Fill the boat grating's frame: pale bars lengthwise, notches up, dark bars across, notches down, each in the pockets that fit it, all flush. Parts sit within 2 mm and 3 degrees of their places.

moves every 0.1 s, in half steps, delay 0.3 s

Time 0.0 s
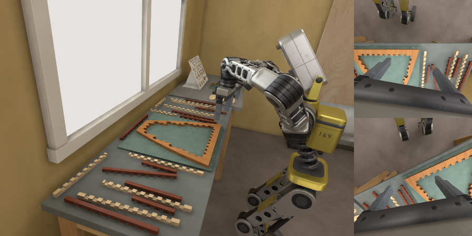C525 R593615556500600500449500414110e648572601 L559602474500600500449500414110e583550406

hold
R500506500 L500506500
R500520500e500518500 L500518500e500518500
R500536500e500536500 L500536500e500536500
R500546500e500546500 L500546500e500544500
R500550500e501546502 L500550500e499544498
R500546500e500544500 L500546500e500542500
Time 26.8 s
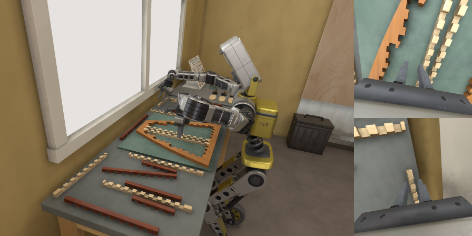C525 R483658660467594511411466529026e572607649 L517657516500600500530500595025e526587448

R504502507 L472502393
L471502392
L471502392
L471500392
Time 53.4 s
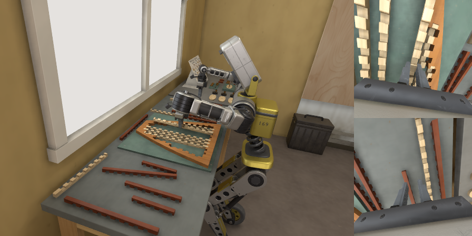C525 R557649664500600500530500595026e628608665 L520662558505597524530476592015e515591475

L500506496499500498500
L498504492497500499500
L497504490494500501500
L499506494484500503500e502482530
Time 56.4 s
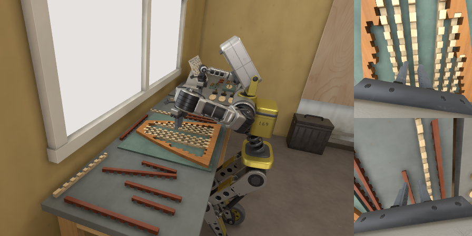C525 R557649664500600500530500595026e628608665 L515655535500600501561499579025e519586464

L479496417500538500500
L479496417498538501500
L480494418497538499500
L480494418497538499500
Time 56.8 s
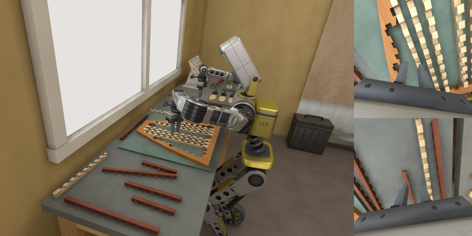C525 R557649664500600500530500595026e628608665 L510654517500600501581500558025e526590447

L479494417500538500500
L479494417500538500500e547520455
L477492418498538501500
L478494419498538501500
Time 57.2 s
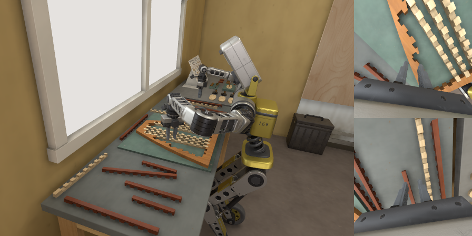C525 R557649664500600500530500595026e628608665 L505652499500600500594500533025e535596433

L480494418500538500500
L480494418500538500500
L480494423498536501500
L483496430498532501500
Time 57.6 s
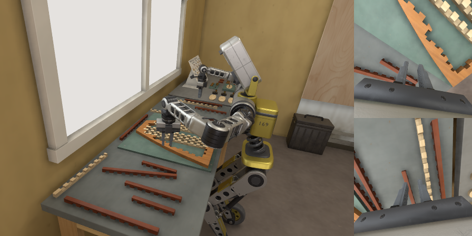C525 R557649664500600500530500595026e628608665 L500651481500600500600500505025e544601424

L486496444500526500500
L490498461500518500500
L495498476497512499500
hold
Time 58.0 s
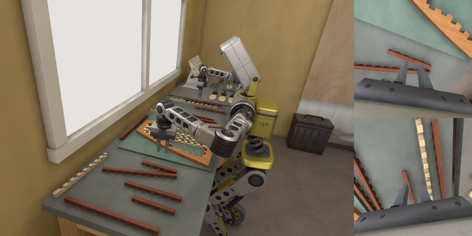C525 R557649664500600500530500595026e628608665 L496650463500600501597500476025e552606418

L499500498
hold
hold
B499500497
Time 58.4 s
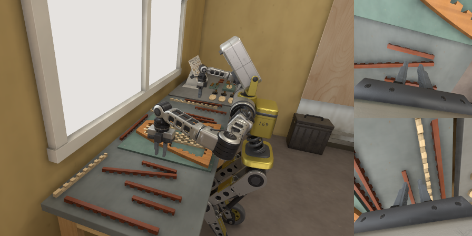C525 R557649664500600500530500595026e628608665 L494649458500600500595500469025e553607418

B497500489
B495500477
L501500502 B492500465
R503500501 L499500503 B490500454
B488501445
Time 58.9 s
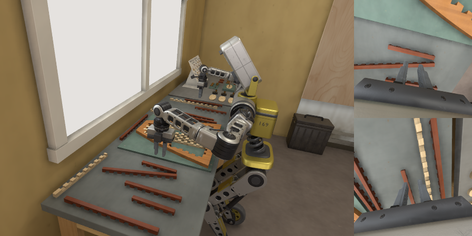C525 R561649665500600500532500595026e634608664 L493649461500600500594500467025e550607420

B486501437
L500500500 B484501430
R502500499 L501498502 B483501426
B483501424
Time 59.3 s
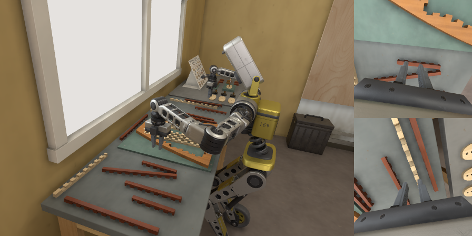C525 R586649670500600500546500589026e659608657 L488649478500600500589500454025e537607430

B483501424
R500500500 B484501425
B484501429
B485501434
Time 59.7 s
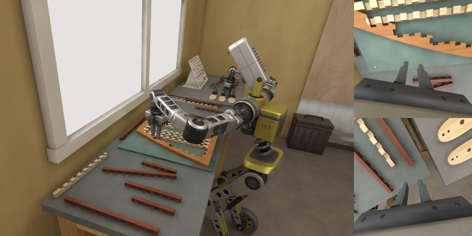C525 R619649670500600500562500578026e685608645 L486649502500600500578500437025e525606443

B487501442
B489501451
R498500501 B492501461
R498500501 L499500498 B494500471
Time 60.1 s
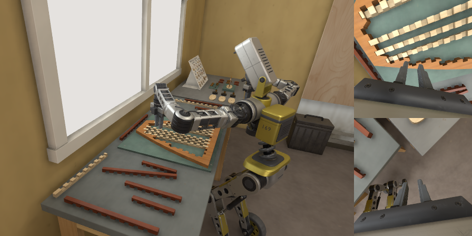C525 R655649663500600500578500563026e714608625 L488649528500600500562500422025e514606462

B497500484
R496500502 L499500498 B497500495
L499502498 B490500500
B479500500
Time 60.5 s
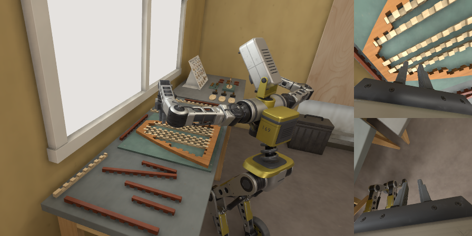C525 R674649656500600500585500552026e728608610 L492649542500600500552500415025e509606473

L503498496 B466500500
B455500500
B446500500
B440500500
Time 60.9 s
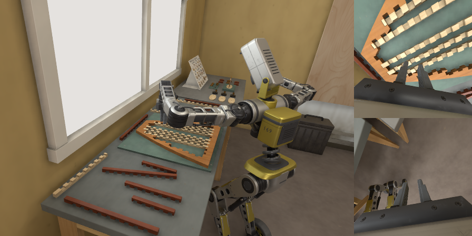C525 R677649652500600500586500552026e731608606 L494650539500600499551499414025e512607470

B437500500
B437500500
B439500500
B444500500
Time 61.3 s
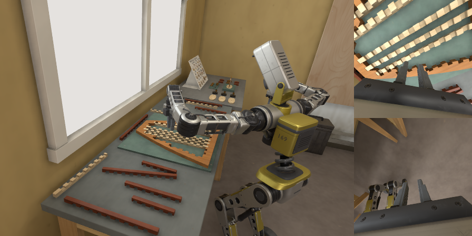C525 R689649633500600500586500552026e743608587 L506649520500600500551500414025e523607451

B451500500
B460500500
B471500500
B484500500
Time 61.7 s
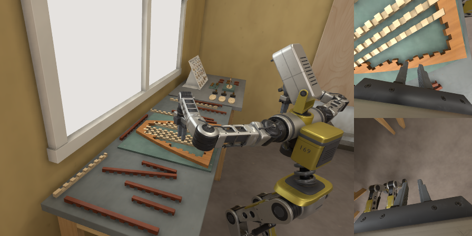C525 R703649610500600500586500552026e757608564 L520649497500600500551500414025e537607428

B495500502
B500500509
B501500521
Re499494498 L499500498 B500500534
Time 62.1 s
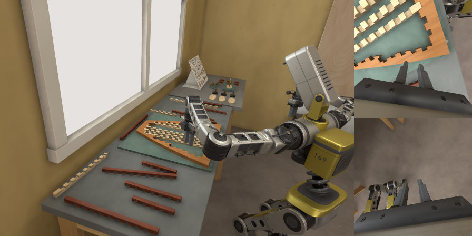C525 R710649598500600500586500552026e764608552 L527649485500600500551500414025e545607416

R497500499 B499500545
L499500498 B499500555
L501500497 B500500563
R498500501500498500500 B500500569
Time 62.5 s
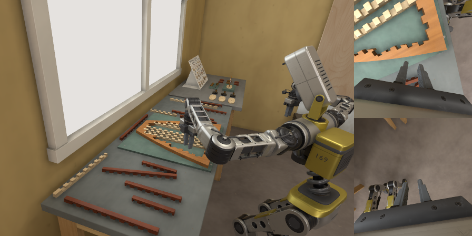C525 R702649601500600500582500557026e758608558 L526649478500600500556500417025e547607410

L499500498 B500500573
B500500576
L500500500500498500500 B500500577
B500500575
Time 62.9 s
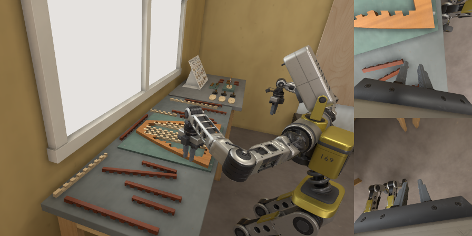C525 R672649605500600500568500573026e733607577 L526649447500600500573500431025e564607382

B500500570
B500500564
B500500556
B500500546
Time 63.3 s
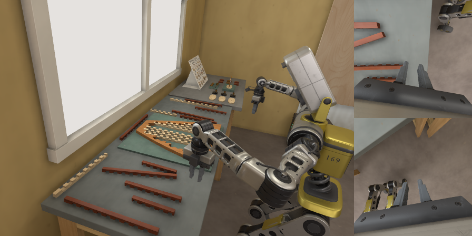C525 R643649603500600500551500586026e712607587 L533649419500600500585500448025e580607365

R503500501 B500500536
B500500524
L499500503500502500500 B500500512
R503500501500502500500 B504500503
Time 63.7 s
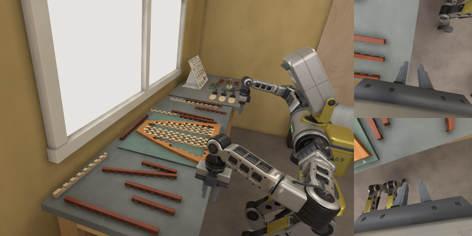C525 R619649597500600500536500593026e690607593 L542649396500600500593500464025e598607352

B513500499
B526500499
L496502502 B538500500
B548500501
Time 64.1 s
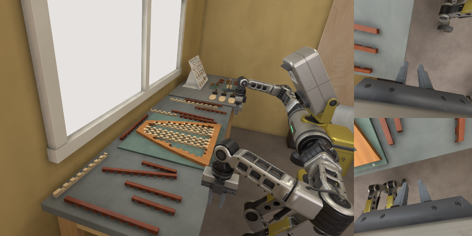C525 R613649595500600500532500595026e682607594 L545649391500600500594500467025e601607350

B555500501
B560500500
B564500500
B565500500
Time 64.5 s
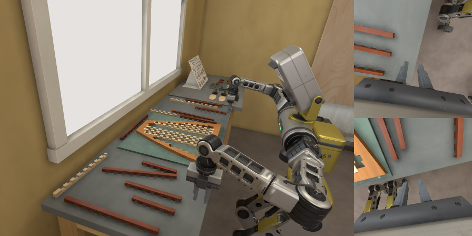C525 R599649600500600500532500595026e670607599 L531649396500600500594500467025e588607354

B562500500
R500500500 B557500500
B551500501
B543500501
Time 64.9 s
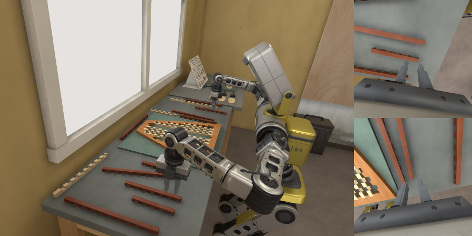C525 R572649608500600500532500595026e643607607 L505649404500600500594500467025e562607363

B533500500
B521500500
B509500500
hold
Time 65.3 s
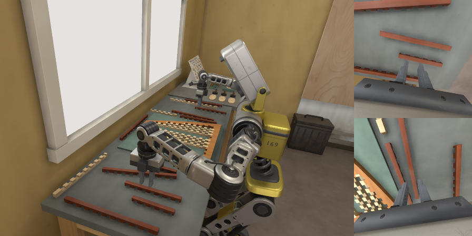C525 R550649616500600500532500595026e621607615 L483650411500600500594500467025e541607370

hold
hold
hold
R508502521 L478502513502500504500
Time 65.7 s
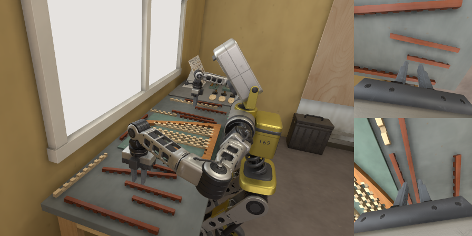C525 R545649617500600500532500595026e616607616 L478649413500600500594500467025e535607372

R516506546 L452504526502500508500
R521510570 L428506540504502512500
R525512583500498500500 L412508548504502513500
R530512592 L403508552505502515500
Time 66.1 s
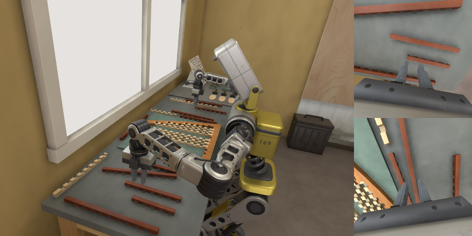C525 R546649619500600500532500595026e617608616 L476650414499600501594501467025e534606372

R533512598 L399508554506502517500
R533514599 L398508555506502517500e443482557
R533514599502498499500 L396510556506504517500e442486564
R531514599 L396510556504502518500e445494569
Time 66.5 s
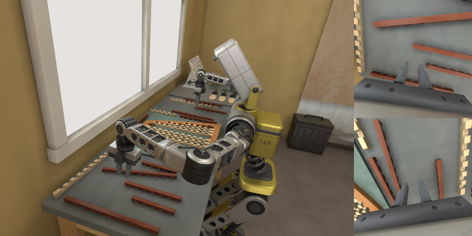C525 R552652636500600500531500595026e620609616 L458651424490599504594510466025e523602381

R530516597 L399512554506502517500
R527518587 L408512550506502517500
R525516573503498501500 L421514543505502515500
R517516552 L442518531504502512500
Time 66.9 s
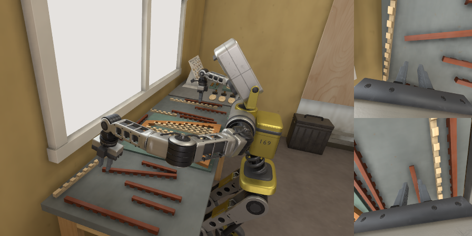C525 R559655658500600499531500595026e617609616 L436653436479597508591523465025e510599395

R507516532 L464518518
R501510515 L484510508
L495502503
hold
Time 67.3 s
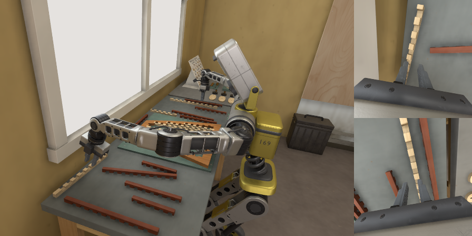C525 R565658673500600500530500595026e610608617 L420657446470595512588533465025e502602409

L499500498501500502500
hold
L500500500
hold
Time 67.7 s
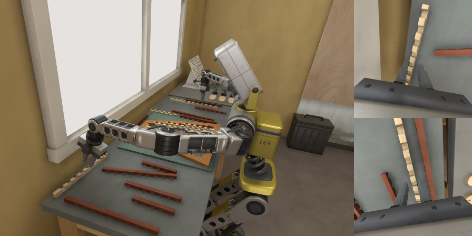C525 R565660675500600500530500595026e608608617 L418658447469594512587534465025e501603411

hold
hold
R500512500
R500524500
R502534499
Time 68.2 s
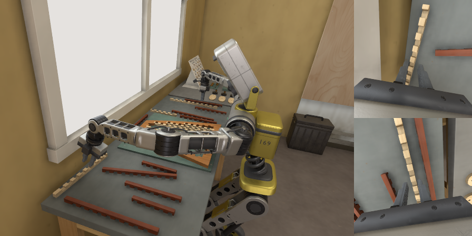C525 R565660675500600501530499595026e608608617 L417658447468594513587534465025e501603411

R500536500e497500499
R500532500
R500524500
R502518499
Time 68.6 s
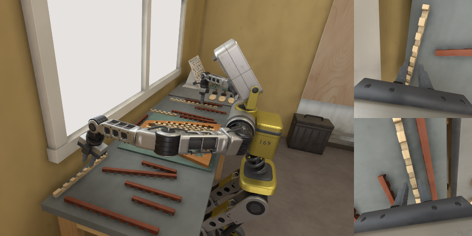C525 R565665675500600500530500595026e608609617 L417658447468594513587534465025e501603411

R500510500
hold
hold
R500500500500500500475
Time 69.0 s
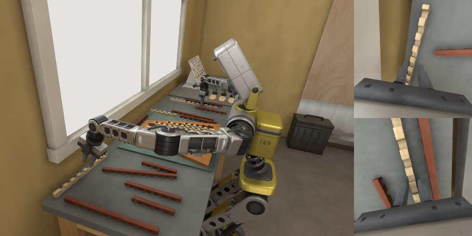C525 R565670675500600501530499595026e608609617 L417658447468594513587534465025e501603411

hold
hold
hold
R500496500
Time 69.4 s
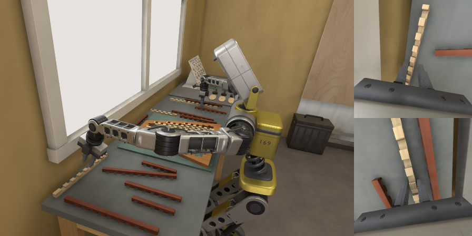C525 R565670675500600501530499595016e608610617 L417658447468594513587534465025e501603411

R500476500
R498452496
R495438476
R489440450502500499500
R482458422504500498500
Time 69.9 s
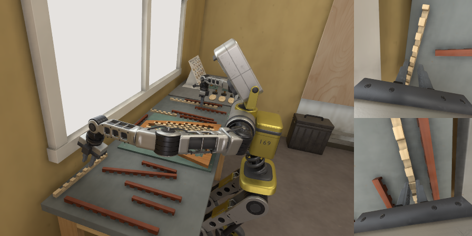C525 R565669675500600500530500595016e608609617 L417658447468594513587534465025e501603411

R477478404504502498500
R478492397504500500500
R477498395504500500500
R476502393502500499500
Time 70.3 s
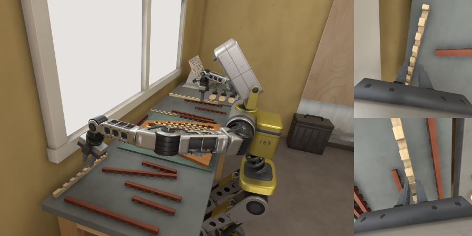C525 R563657665501600502530497595016e616609616 L417658447468594513587534465025e501603411

R475502394502500499500
R474502393504500500500
R476502392504500500500
R476502393504500498500
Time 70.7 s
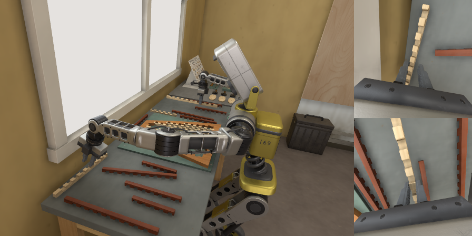C525 R557656640501600507530493595016e624611615 L417658447468594513587534465025e501603411

R475502394504500498500
R475502394504500498500
R475502394504500498500e447476506
R476502393502500499500e437468504
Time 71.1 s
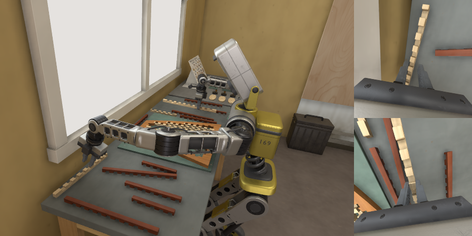C525 R551656617502599512530488595016e620610616 L417658447468594513587534465025e501603411

R475500394504500500500e426472503
R476500393504500500500e411470495
R476502393504500498500
R476500396504500498500
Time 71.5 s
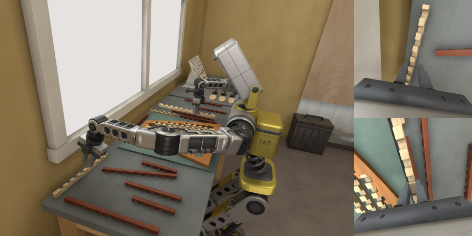C525 R546656597503599515530485594016e611606617 L417658447468594513587534465025e501603411

R476500396504500500500
R476500396504500500500
R476502396504500500500e388474444
R478506406e403478439
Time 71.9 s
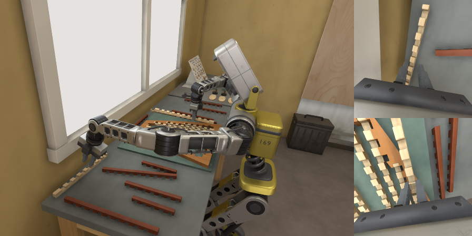C525 R541656574504598519530481593016e589599615 L417658447468594513587534465025e501603411

R483512421502502499500e423484442
R487518446502502499500e446496458
R491520469e467506474
R496512488e487508491
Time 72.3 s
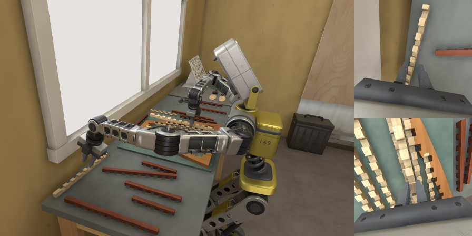C525 R535657552504597523530477593016e565594603 L417658447468594513587534465025e501603411

R499504498
R500500500
hold
hold
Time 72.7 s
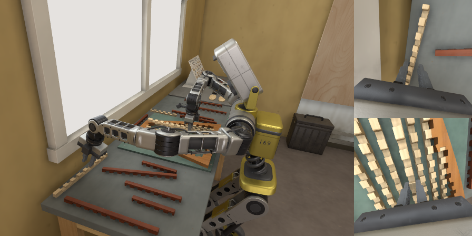C525 R533660544505597524531476592016e557594597 L417658447468594513587534465025e501603411

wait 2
R502508499501498502500 L500502500
R504516500 L498506501
R506514499 L496512500
R505506497 L494516501
R505504497501500497500 L495520503
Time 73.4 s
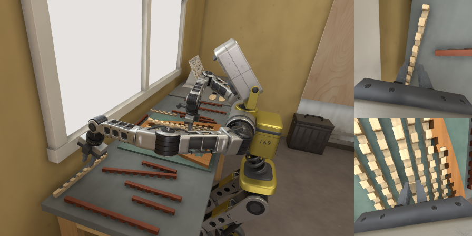C525 R534661544504597524530476592016e557594597 L417658447468594513587534465025e501603411

R504504498500500496500 L493522504
R501504497 L490524503
R498504496499500498500 L493524504
R496504493497500499500 L493522504
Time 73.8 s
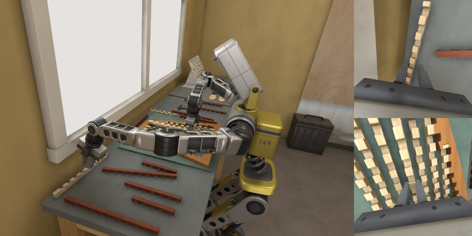C525 R535663544506597524530475592016e556596597 L416662447468594513587534465025e500605413

R496504493494500501500 L493520504
R500506496484500503500 L495516503
R500508496473500509500 L496512500
R499512498469500509500 L496510500
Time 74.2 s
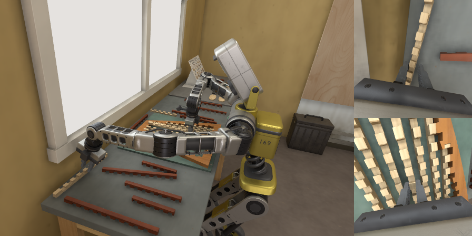C525 R534664543506597524529476592016e555596596 L415667448468594513587534465025e499608415

R500512500472500507500 L496506502
R500512500483500506500 L498504501
R501510502
R501506502
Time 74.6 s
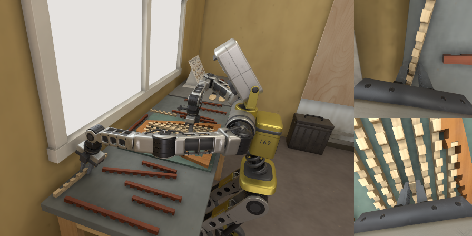C525 R535666543502600505530495595016e566601605 L413670448468594513587534465025e498610417

hold
hold
R500500500499500498510 L500500500500500500475
hold
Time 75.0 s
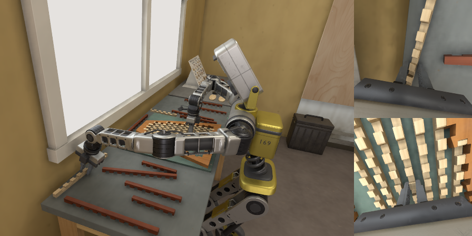C525 R535667543499600500530500595016e567602607 L413670448468594513587534465025e498610417

hold
hold
R498498501 L502506499
R498476501 L507486496
